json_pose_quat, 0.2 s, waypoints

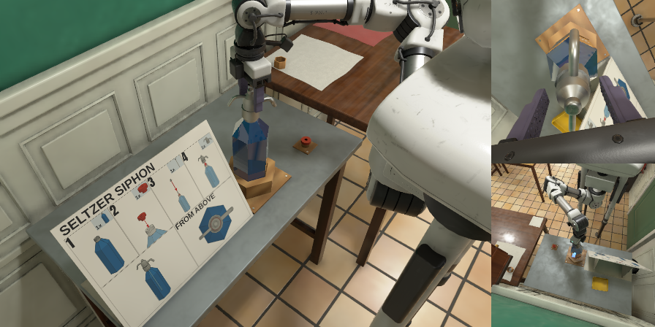R 641 7 1062, -1 -1 -100, -97 24 0, 63. Base. Camera 72 531 1632, 52 -46 -72, -67 -74 -1
{"arm": {"position": [0.641, 0.007, 1.062], "rotation": [0.006, 0.616, -0.787, 0.003], "gripper": 0.063}, "base": [0.000, 0.000, 0.000]}

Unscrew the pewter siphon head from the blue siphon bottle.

{"arm": {"position": [0.641, 0.007, 1.034], "rotation": [0.005, 0.618, -0.786, 0.002]}}
